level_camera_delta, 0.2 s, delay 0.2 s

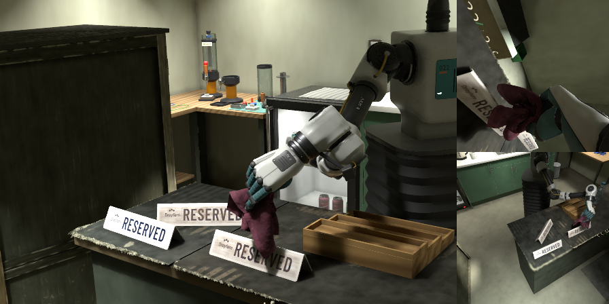R 37 463 1288, -49 76 42, -65 0 -76, 10, tips 14 32 124, 16 68 125, 7 45 63, -10 43 56, -22 42 51. Base. Camera 600, -1 26 97, 100 5 0

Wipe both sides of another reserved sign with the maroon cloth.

R501538499500500500490t502514496i501488497m500499500r500500500l501499500 B500500500
